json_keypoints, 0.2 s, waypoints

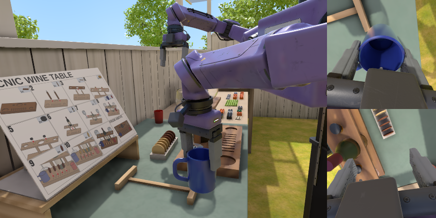R 430 -297 1124, 10 18 -98, 87 -50 -1, 94. L 380 174 910, -7 -6 -100, -69 73 0, 71. Base. Camera 449 654 1153, 3 -97 -24, -100 -2 -5
{"right": {"points": [418.2, -318.7, 1241.0, 380.6, -268.4, 1123.9, 479.6, -325.0, 1123.3]}, "left": {"points": [388.3, 180.5, 1029.1, 349.3, 206.8, 909.7, 411.7, 140.6, 909.4]}, "base": [0.0, 0.0, 0.000]}

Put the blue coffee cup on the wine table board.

{"right": {"points": [418.0, -318.9, 1240.8, 380.5, -268.5, 1123.8, 479.4, -325.2, 1123.2]}, "left": {"points": [361.0, 149.1, 1034.0, 321.5, 163.8, 914.6, 388.0, 117.8, 914.3]}, "base": [0.2, 0.0, 0.000]}
